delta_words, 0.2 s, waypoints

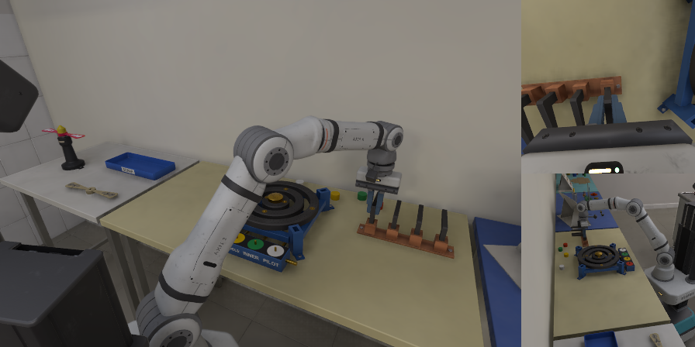R 314 479 729, -1 100 -1, -87 0 49, 12. Base. Camera 560, -2 43 90, 100 4 0

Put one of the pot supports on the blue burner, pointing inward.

R left 15 up 42 near 4 ccw 3 close 12 B500500500
